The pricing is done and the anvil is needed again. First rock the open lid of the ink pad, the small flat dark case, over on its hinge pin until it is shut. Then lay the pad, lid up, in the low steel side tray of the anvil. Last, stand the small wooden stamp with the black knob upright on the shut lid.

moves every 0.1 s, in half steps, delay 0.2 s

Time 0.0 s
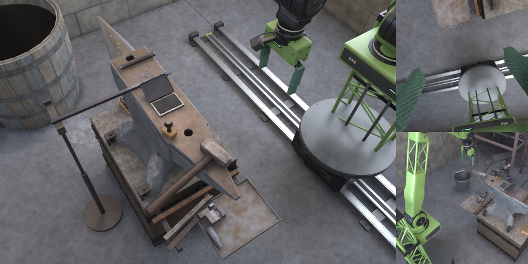C553 R554664416500600500446500584104e631535470

hold
B500500494
B500500479
B500500461
B500500448
B500500444
B500500449
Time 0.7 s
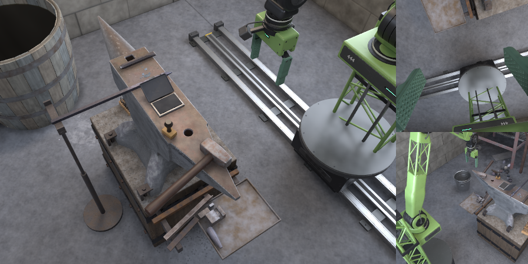C553 R546664427500600500453500588104e628535474

B500500463
B500500483
hold
hold
hold
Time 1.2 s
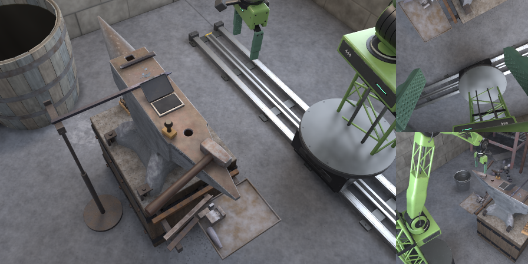C553 R535664449500600500465500594104e622535486

hold
R486510506498498499460
R471522515495498497460
R448538526491496496460
R433548534489494495460
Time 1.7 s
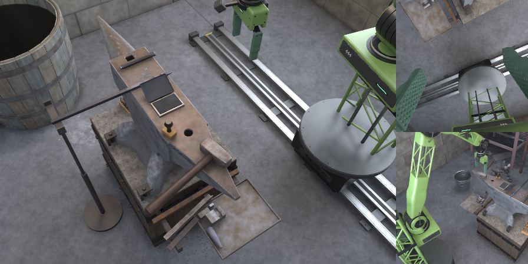C553 R534666449500600499464501593095e621535485

R421556540487492494460
R418558541487492494460
R418558541487494494460
R418560541487494494467
R418558541486492493500
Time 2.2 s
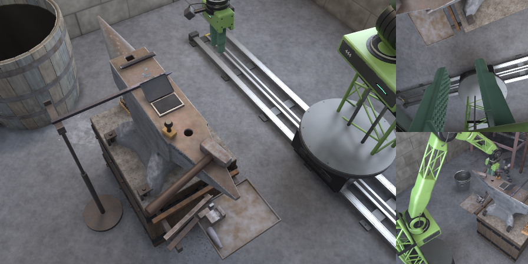C553 R512681459507599487459515590018e596547490

R420556541486492493500
R418558541487492494500
R420558541487494496500
R418558541487494496500
R418556541487494494500
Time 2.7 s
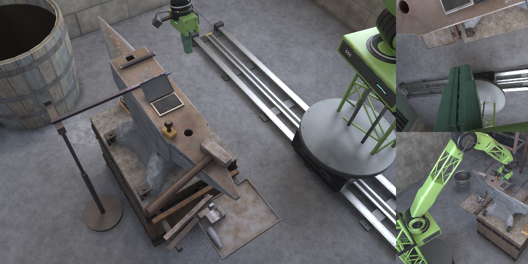C553 R493694469514596477454527585000e576560496

R422554538487492494500
R429552537487492494500
R447540528490496497500
R464526518494498499500
R485508508
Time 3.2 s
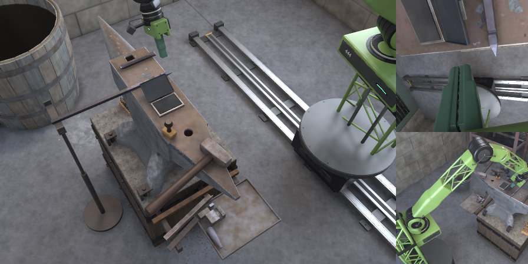C553 R472709480522592467451540578000e554581505

hold
hold
hold
R490512493
R481524484
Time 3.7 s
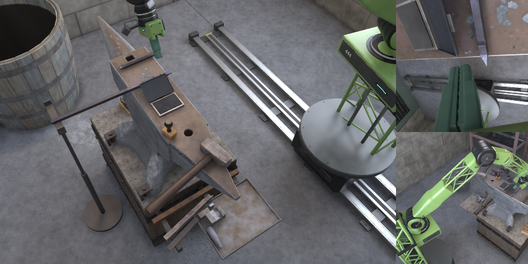C553 R469711481522591466450541577000e549586507

R469540472
R461548466498500499500
R467554466
R482552473
R497540479
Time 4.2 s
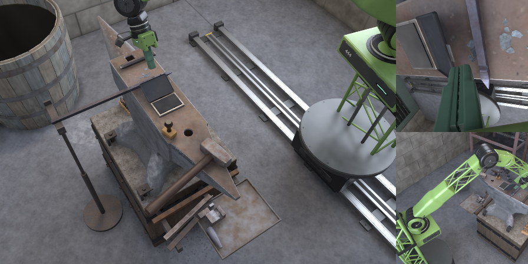C553 R462720475523591465451542576000e543595504

R503534484
R505514489
R506492492
R506480492
R508476488
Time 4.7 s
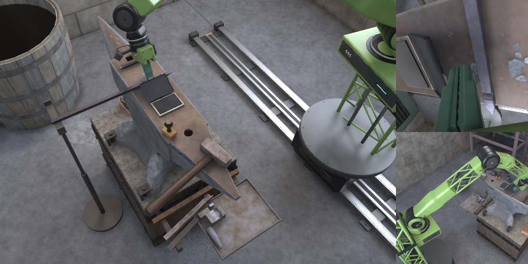C553 R462727470523591465451542576000e540601500

R511472481
R517470475
R522470468502502501500
R524474465504502502500
R524482460510500507500
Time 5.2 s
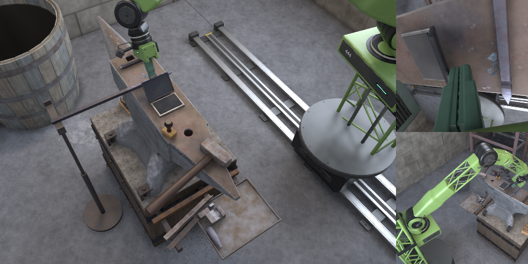C553 R465721466522591465451542576000e543596498

R524488458515500510500
R527494458519500511500
R526504459519500511500
R525514461519498511500
R524520465519500511500
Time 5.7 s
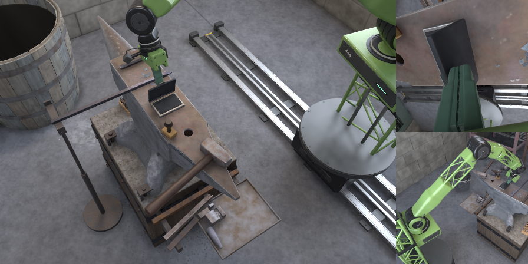C553 R472718455515596476449528581000e551587488

R519526469517500510500
R517528473517500510500
R512532479515500510500
R510532483514500509500
R504528491512500508500
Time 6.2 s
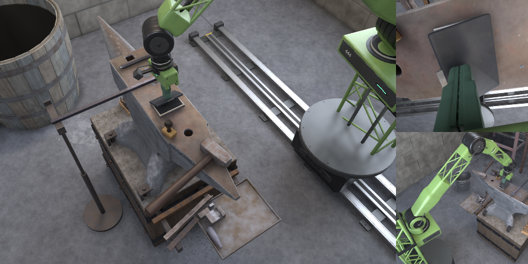C553 R477724446505600492446510584000e556584476

R503526493508500506500
R504524495505500503500
R503522499
R501520498
R500520500
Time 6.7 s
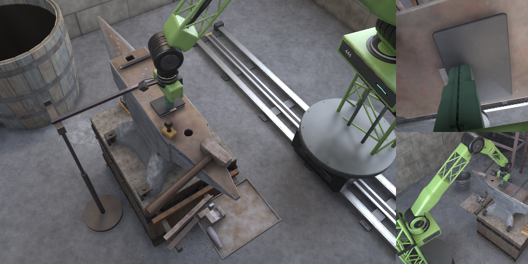C553 R479731444500600500446500584000e556586470

R500520500
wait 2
R500506500
R500492500498500499540
R502468501495500497540
R506446505492500494540
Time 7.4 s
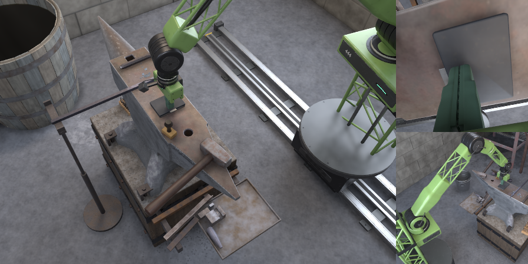C553 R479731444500600500446500584000e556586470

R509450518490502493540
R512468530490502493540
R515484534492502494540
R513488528493500497537
R507492517495500497500
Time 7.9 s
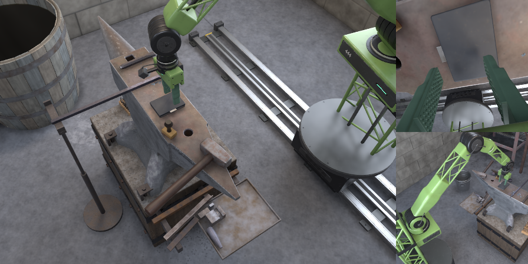C553 R481721449505600492447510585067e560580477

hold
R500502500
hold
R499504502
R499516502
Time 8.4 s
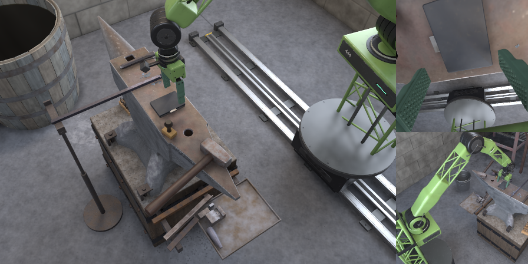C553 R482720452507599489448513584089e560578480

R500530500500498500500
R500538500
R500538500500500500492
R500530500
R500520500
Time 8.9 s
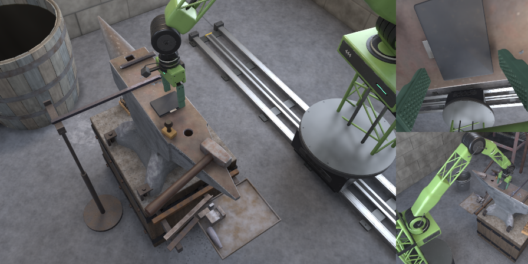C553 R482726452507599489447513584089e558581479

R500508500
R500502500
R500500500500500500460
R500500500500500500460
R500500500500500500460
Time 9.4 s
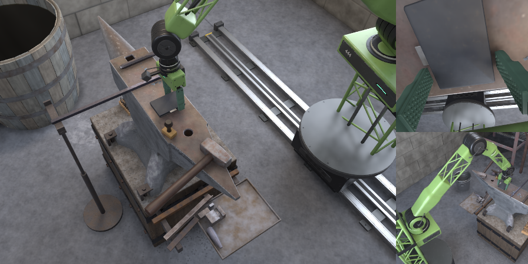C553 R482730452507599489447513584079e555584479

R500500500500500500490
R500500500500500500490
R500500500500500500490
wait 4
R500480500
R503458499
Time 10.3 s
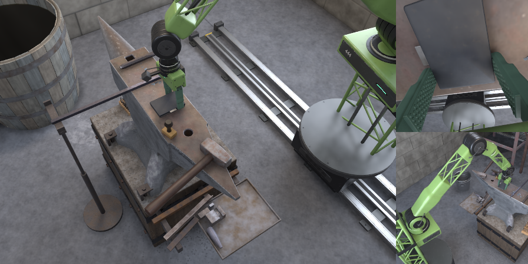C553 R482730452507599489447513584070e555584479

R513432495
R528424487
R554434475
R576454466
R593476458
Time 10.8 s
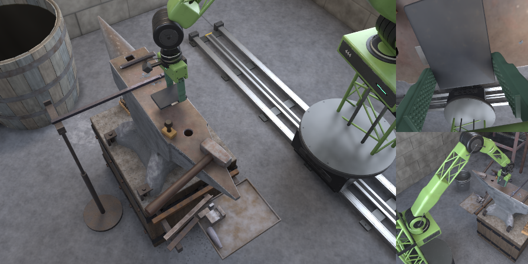C553 R487716450506599489447512584070e566573479

R601486456
R604494455
R604494455
R604492455
R604496455
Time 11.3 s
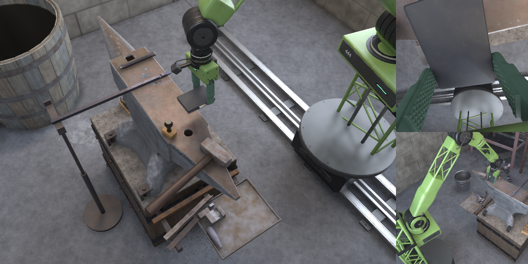C553 R510711440506599490447512584070e579563473

R602508454500498500500
R598524454
R585548457
R570570460
R550590466
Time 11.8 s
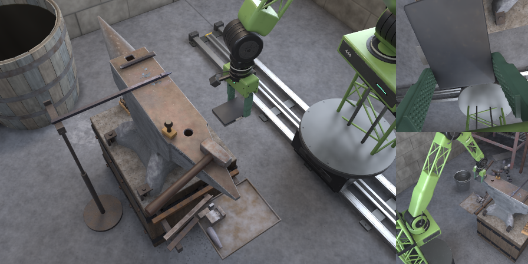C553 R537712428506599490446512584070e592555465

R534602472
R519610478
R514610480
R513610482
R511610481
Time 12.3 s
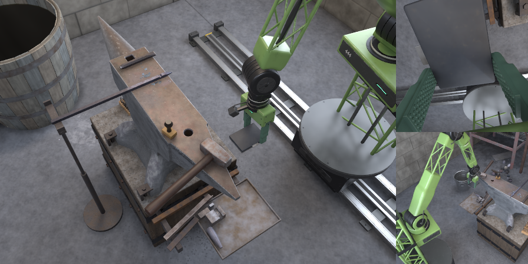C553 R550737419506599490446512584071e584568450

R511606481
R510600483
R510588485
R506576487
R506568487
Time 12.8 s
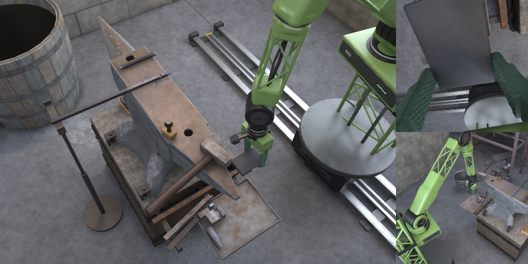C553 R553766414507599490446512584071e570590435

R506566487
R508564488
R508562488
R506564487
R506568487
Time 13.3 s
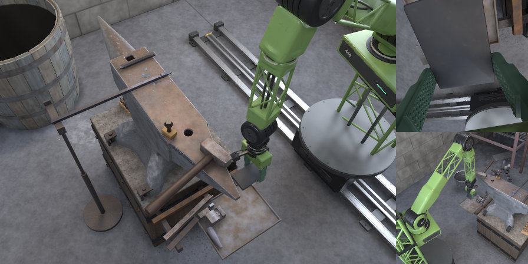C553 R555785411506599490446512584071e562608426

R506572487
R507576486
R510584485500498500500
R510586485
R506568487500500500500
